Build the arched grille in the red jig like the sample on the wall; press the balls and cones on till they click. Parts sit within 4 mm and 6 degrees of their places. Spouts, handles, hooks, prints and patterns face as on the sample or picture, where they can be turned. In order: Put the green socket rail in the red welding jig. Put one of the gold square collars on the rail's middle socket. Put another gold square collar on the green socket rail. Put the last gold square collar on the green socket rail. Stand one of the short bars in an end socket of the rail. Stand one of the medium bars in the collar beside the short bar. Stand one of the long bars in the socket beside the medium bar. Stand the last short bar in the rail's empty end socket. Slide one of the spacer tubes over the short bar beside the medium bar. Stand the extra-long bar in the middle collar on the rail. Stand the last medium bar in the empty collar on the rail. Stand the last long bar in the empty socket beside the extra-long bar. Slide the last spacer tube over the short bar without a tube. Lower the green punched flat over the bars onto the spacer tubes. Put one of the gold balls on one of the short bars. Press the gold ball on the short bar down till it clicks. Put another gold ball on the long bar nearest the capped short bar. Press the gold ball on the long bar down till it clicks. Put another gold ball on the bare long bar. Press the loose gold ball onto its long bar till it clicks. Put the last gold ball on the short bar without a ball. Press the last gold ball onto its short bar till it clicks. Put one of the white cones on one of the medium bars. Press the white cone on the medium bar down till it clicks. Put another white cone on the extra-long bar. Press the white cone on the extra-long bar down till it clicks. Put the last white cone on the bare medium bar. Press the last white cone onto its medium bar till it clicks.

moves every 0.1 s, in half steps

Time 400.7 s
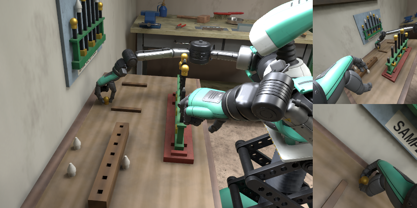C529 R447648522500600499400500497016t515529624i524559625m506561625r490540565l479539558e550599556 L527587388500590544581526448043t515482625i524424626m506425625r490460566l479461560e613599350

R500496500t501510498m500496499l501500497
R503480499i499496499m500495498r500500497e499484502
R507460494t500507498r500500497l501501498
R523440475l500500498
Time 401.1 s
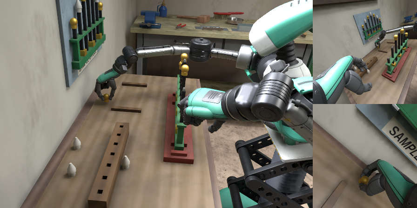C529 R448643521500600499400500497016t515529624i524559625m506562625r490540562l479540555e550596557 L527587388500590544581526448043t515482625i524424626m506425625r490460566l479461560e613599350

R543428456t501508498r500500497l500500498
R559430439t501510497l500500498
R568442430t501511497i499495498m500494498r500501497l500501498
R573452424l500501498e507462508
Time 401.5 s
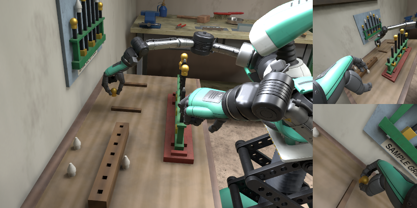C529 R459630508500600499400499497015t515530624i524559625m506561625r490540559l479540553e552590561 L527587388500590544581526448043t515482625i524424626m506425625r490460566l479461560e613599350

R575454420r500501498l500501498
R575454420r500501498
R575454420
R574454422
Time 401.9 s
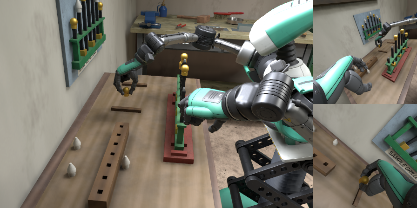C529 R474621492500600499400500497015t515530624i524559625m507561625r490541557l478541551e553583560 L527587388500590544581526448043t515482625i524424626m506425625r490460566l479461560e613599350

R574454422r499501499l500501499
R574452422e501462470
R575454420
R576454423
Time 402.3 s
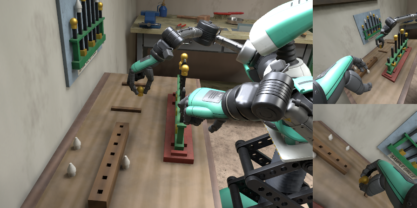C529 R489612476500600500400500497015t515530624i524559625m507561625r490542556l478542551e553576555 L527587388500590544581526448043t515482625i524424626m506425625r490460566l479461560e613599350

R576456423
R574454422
R575456420e505462441
R575458420
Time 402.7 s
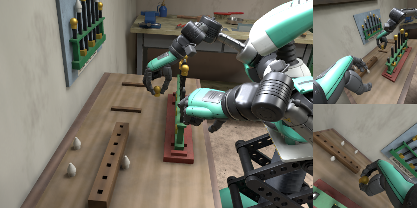C529 R505603460500600500400500497015t515530624i524559625m507561625r490542556l478542551e553570544 L527587388500590543581526448043t515482625i524424626m506425625r490460566l479461560e613599350

R576460421
R574466422
R572474425e519466431
R560492437e524462447
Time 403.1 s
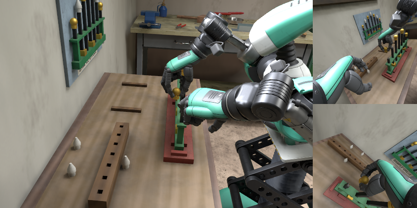C529 R519597444500600500400500497015t515530624i524559625m507561625r490542556l478542551e556563531 L527587388500590544581526448043t515482625i524424626m506425625r490460566l479461560e613599350

R546508453e524466463
R525520474e516480481
R509522491e507490494
R500518500e502496501
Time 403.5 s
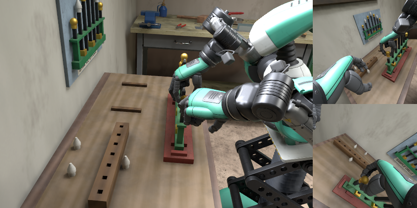C529 R524601439500600500400500497015t515530624i524559625m507561625r490542556l478542551e559558526 L527587388500590544581526448043t515482625i524424626m506425625r490460566l479461560e613599350

hold
hold
Ri499496499m499493497r500501500
R499500502
